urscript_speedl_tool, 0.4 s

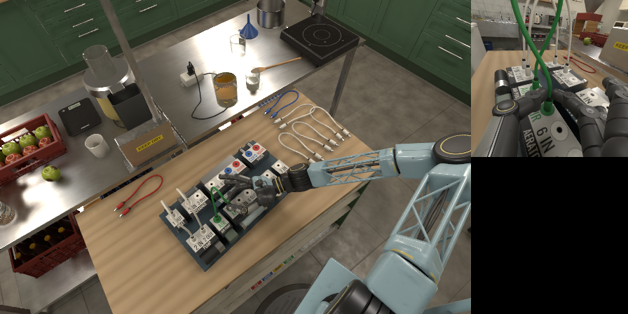R -86 991 456, -94 28 -20, -23 -5 97, 3, tips 0 -14 176, 30 101 173, 0 12 178, -30 101 173. Base. Camera 1087, -6 83 55, 100 7 0

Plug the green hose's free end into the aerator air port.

speedl(in_tool([-0.005, -0.001, -0.076, 0.00, 0.00, 0.00]), a=5)
rq_move(205)
set_thumb([0.000, -0.044, 0.009])
set_index([0.000, 0.026, -0.021])
set_middle([0.000, 0.057, 0.016])
set_ring([0.000, 0.029, -0.022])
set_base([0.000, 0.000, 0.000])
